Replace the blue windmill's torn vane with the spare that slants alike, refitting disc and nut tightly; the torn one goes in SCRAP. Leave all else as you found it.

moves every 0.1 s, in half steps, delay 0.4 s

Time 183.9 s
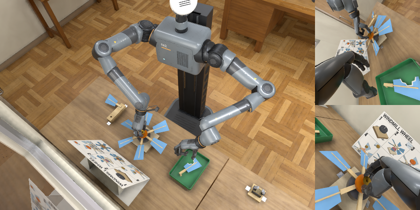C556 R443823415501600499449500414021t517528623i525566624m506565624r487541564e404713479 L507807368484591463593502464063t516493623i527414625m506414625r487460567e607752428

R500502500500604500500
R500500500502602500500r500501498
R500502500502602498500
R498502500500602498500
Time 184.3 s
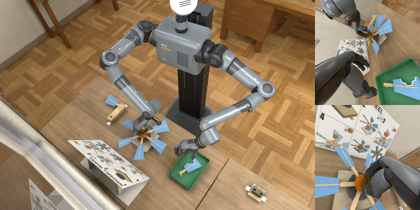C556 R443823415500600499401500485021t517528623i525566625m506565624r487541560e414726468 L507807368484591463593502464063t516493623i527414625m506414625r487460567e607752428

R498500500500600500500t501517495r500501499
R498502500500602500500
R498502500500602500500
R498502500498602498500
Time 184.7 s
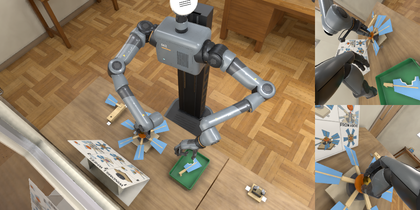C556 R443823415500600500420500560021t517528623i525566625m506565624r487542558e421737465 L507807368484591463593502464063t516493623i527414625m506414625r487460567e607752428

R498502502498602498500
R498502502500602500500
R498502500500602500500
R498502500498602500500
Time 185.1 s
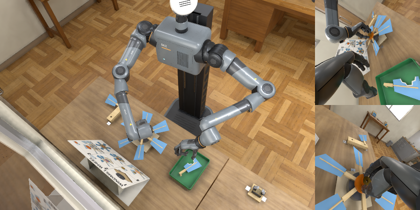C556 R443823415500600500485500599021t516528623i525566625m506565624r486542557e424746465 L507807368484591463593502464063t516493623i527414625m506414625r487460567e607752428

R498502502498602500500
R498502500498602500500
R498500500498602500500
R498500500498604500500t504517495
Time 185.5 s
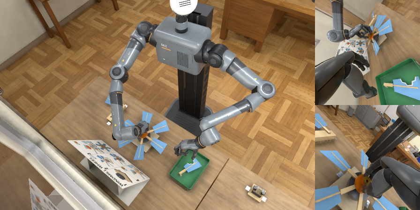C556 R443823415500600501560500580021t516528623i525565625m506565624r486542557e416752472 L507807368484591463593502464063t516493623i527414625m506414625r487460567e607752428

R496500499496604499500
R496500499496604499500
R498500502498600500500
R498500502498596500500
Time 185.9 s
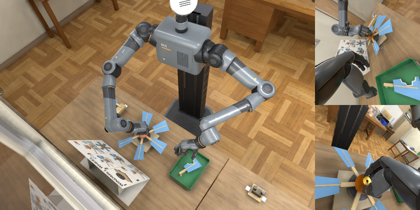C556 R443823415499600501597500525021t515528623i525566625m506565624r486542557e406755484 L507807368484591463593502464063t516493623i527414625m506414625r487460567e607752428

R498500500496588499500
R500500500496574499500
R500498500496552499500
R498498500498524500500
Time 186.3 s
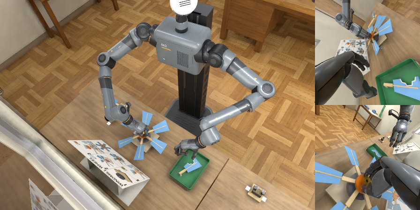C556 R444823415500600501581501442021t517528623i525566625m506565624r486542557e393754505 L508807368484591463593502464063t516493623i527414625m506414625r487460567e607752428

hold
Rt501516496i499490497
hold
Rt500509498i500494499m500496499
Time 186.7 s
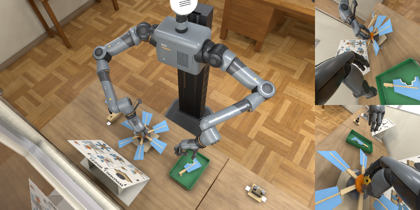C556 R444823415501600500552499415021t517528623i525566625m506565624r486542557e390748508 L508807368484591463593502464063t516493623i527414625m506414625r487460567e607752428

R498500500t500501500i500499500m500499500
Rt500499500i500501500m500501500
Rt500499500i500501500m500501500
R500500500500488500500t500498500i500502500m500502500
R500500500500464502500t500498500i500502500m500503500
R500502500500440502500t500495500i500505500m500506500r500499503
R498502500500420500500t500496500i500504499r500498506
R500500498500408500500i500502499r500498506
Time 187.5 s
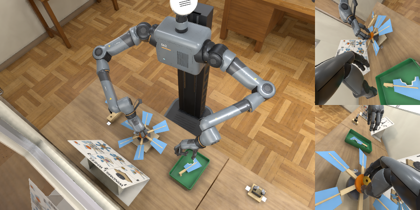C556 R443823415500600500555500416026t517526623i525569625m506567625r486542557e390749508 L507807368484591463593502464063t516493623i527414625m506414625r487460567e607752428

R500500498500400500500r500499505
R500500498500398502500r500500504
R502500498500398502500
R502498498500396502500
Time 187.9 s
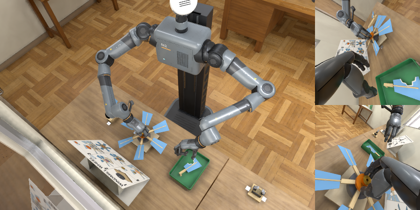C556 R443823415500600500591500459035t517522623i526573624m506573625r487540562e395755502 L507807368484591463593502464063t516493623i527414625m506414625r487460567e607752428

R500500500500396502500r500500501
R500500500499396504500
R500500500499396504500
R500498498499396504500
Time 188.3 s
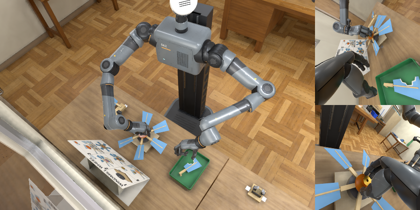C556 R443823415501600499597499526035t517521623i526573624m506573625r487540566e402756489 L507807368484591463593502464063t516493623i527414625m506414625r487460567e607752428

R500500498499396506500
R500500500499396506500
R500500500499396504500
R498500500498396504500
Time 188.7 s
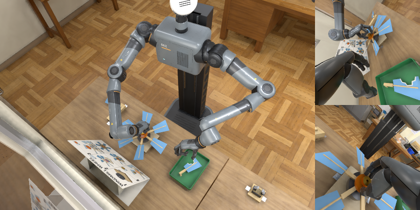C556 R443823415502600500541500591035t517521623i526573624m506573625r487540567e419750470 L507807368484591463593502464063t516493623i527414625m506414625r487460567e607752428

R498498500498396504500
R500498500500398502500
R500500500500398502500
R500500500500398502500
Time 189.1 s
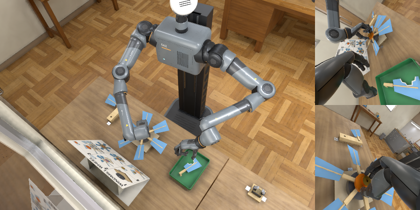C556 R444823415501600499464501593035t517521623i526573624m506573625r487540567e424743465 L507807368484591463593502464063t516493623i527414625m506414625r487460567e607752428

R500498502500398502500
R500498502500398500500
R500498502500398500500
R502498502498398502500
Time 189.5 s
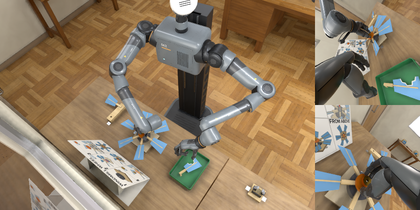C556 R444823414500600500408500540035t517521623i526573624m506573625r487540567e420733465 L507807368484591463593502464063t516493623i527414625m506414625r487460567e607752428

R502498502498398500500
R500500502500400500500
R498500502500400500500
R498498500500404500500
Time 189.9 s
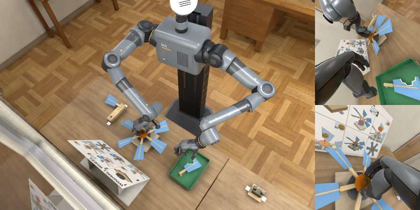C556 R444823415500600499407500463035t517521623i526573624m506573625r487540567e413722470 L507807368484591463593502464063t516493623i527414625m506414625r487460567e607752428

R498498500498418500500
R498498500498440500500
R498498500500472498500
R498500498500494498500
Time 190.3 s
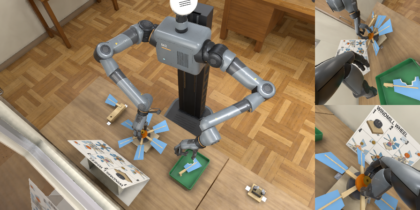C556 R444823415500600500451500413035t517521623i526573624m506573625r487540567e406715477 L507807368484591463593502464063t516493623i527414625m506414625r487460567e607752428

hold
hold
R500500500t500503500i500497500m500495499
Rt500504500i500496500m500494499
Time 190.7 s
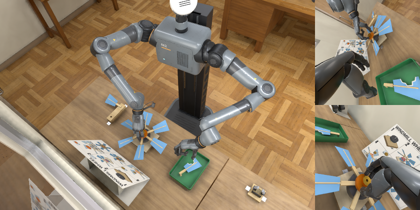C556 R443823415500600500486500401035t517521623i526573624m506573625r487540567e403710482 L507807368484591463593502464063t516493623i527414625m506414625r487460567e607752428

Rt500504500m500495500
Rt500504500i500496500m500496500
Rm500495500
R500500500500504500500t500501500i500496500m500501500
R500500500500526500500t500503499i500499500m500498499
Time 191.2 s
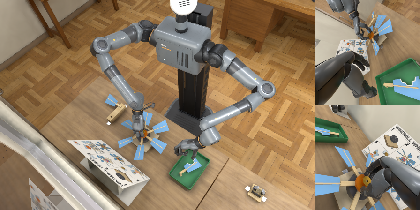C556 R443823415500600500486500401028t517524623i526570624m506568624r487540567e403710482 L507807368484591463593502464063t516493623i527414625m506414625r487460567e607752428

R502502500500554500500t501511497i500497499m500495498r500500497
R502502500500578500500t501513497i500496499m500493498e520530468
R500500498500594500500t502513497i500494499r500500497
R500500498502602500500t502514496i499493498m500492497r500500497
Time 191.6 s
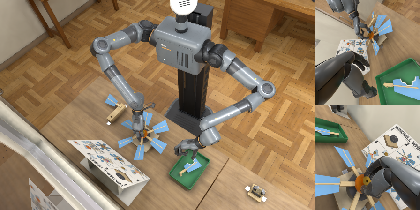C556 R443823415500600500482500402025t517525624i525567625m506567625r487540567e403711481 L507807368484591463593502464063t516493623i527414625m506414625r487460567e607752428

R500502498502604500500t502516496m500492497r500500497
R500502498500604500500r500500497
R500500498500604500500r500500497
R500500498500604498500
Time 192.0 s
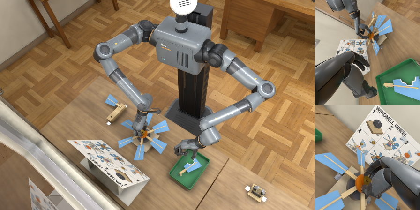C556 R444823415500600499436500424023t517527623i525567624m506566624r487540564e407717476 L507807368484591463593502464063t516493623i527414625m506414625r487460567e607752428

R500502498500604498500r500501498
R500502500500602500500
R498502500500602500500
R498502500500604498500i499493498r500501499
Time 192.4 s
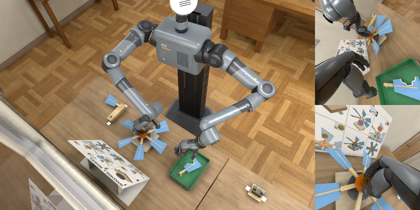C556 R444823415500600499400500492022t517528623i525567624m506566624r487540560e415727468 L507807368484591463593502464063t516493623i527414625m506414625r487460567e607752428

R498502500500602498500
R498502500500602498500
R498502500500602498500
R498502500500602500500
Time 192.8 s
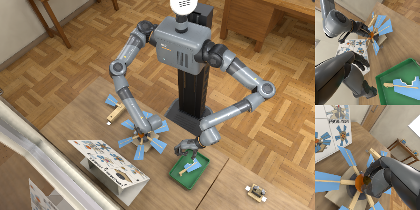C556 R444823414500600499431500573022t517528623i525567624m506566624r487541558e423741464 L507807368484591463593502464063t516493623i527414625m506414625r487460567e607752428

R498502502500604500500
R498502502498602498500
R498502502498602498500
R498500502500604500500
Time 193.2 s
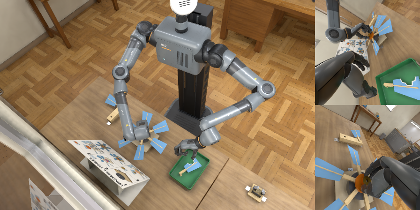C556 R443823414500600500503500600022t517528623i525567624m506566624r487542557e423748467 L507807368484591463593502464063t516493623i527414625m506414625r487460567e607752428

R498500500500604500500
R500502500498602498500
R498500500498602498500
R498500500498604500500
